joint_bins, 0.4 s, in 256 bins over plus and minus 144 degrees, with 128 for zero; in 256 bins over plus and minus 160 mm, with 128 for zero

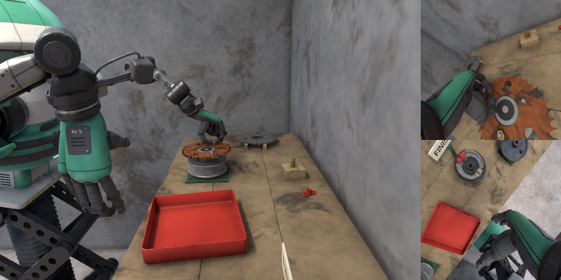R joints 90 77 -56 101 -77 110 -62, 451 -336 1045, 1 74 -67, -1 -67 -74, 96, tips 15 -12 123, 21 106 124, 4 106 125, -13 107 122, -28 104 102. L joints 113 42 -106 106 60 -86 102, 567 170 912, 1 -1 -100, -82 -57 0, 2, tips 18 -34 106, 20 -58 109, 7 -45 63, -10 -42 56, -22 -42 51. Torso joints 200. Base. Camera 654 -775 1249, -10 94 -32, 99 8 -7

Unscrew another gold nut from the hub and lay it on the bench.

128 128 128 128 128 128 128 255 128 128 128 128 128 128 128 128 128 128 128 128 128 128 128 128 114 126 108 145 112 159 0 128 128 128 128 128 128 128 128 128 128 128 128 128 128 128 129 128 128 128
